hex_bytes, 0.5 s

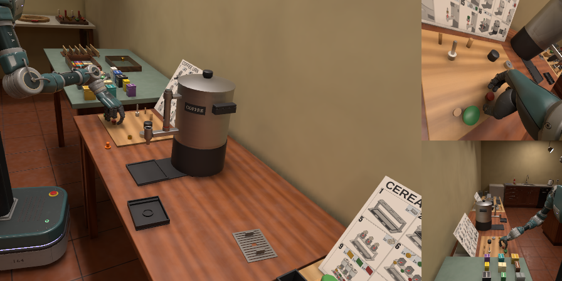R -373 626 1353, 0 100 1, 95 1 -31, 39, tips 15 20 124, 24 74 125, 6 74 125, -10 40 66, -22 39 60. Base. Camera 656, 5 45 89, 99 -12 0

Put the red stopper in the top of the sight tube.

800800800800800800DE480689B7FA8027797FB80076E7FC800800800800800800800800800
